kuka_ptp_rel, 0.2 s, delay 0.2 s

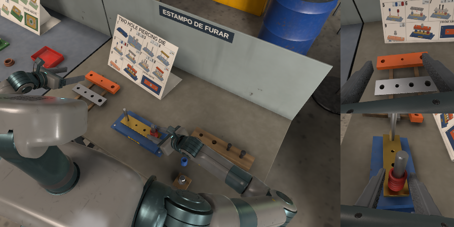R joints 32 42 -70 126 -145 39 11, 460 13 82, 32 76 -56, 92 -39 0, 48. L joints -20 66 11 127 -136 44 27, 564 461 208, 81 -15 -57, -18 -98 0, 100. Torso joints 851. Base. Camera -22 -252 1051, 52 20 -83, 34 -94 -1

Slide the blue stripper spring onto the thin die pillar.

R: PTP_REL {A1 0.10, A2 4.69, A3 2.92, A4 2.10, A5 1.04, A6 -0.28, A7 2.61}
R: GRIP(61.1)
L: PTP_REL {A1 9.91, A2 -1.38, A3 -9.31, A4 2.57, A5 1.51, A6 2.96, A7 -2.15}
SET_torso({t1 -1.0})
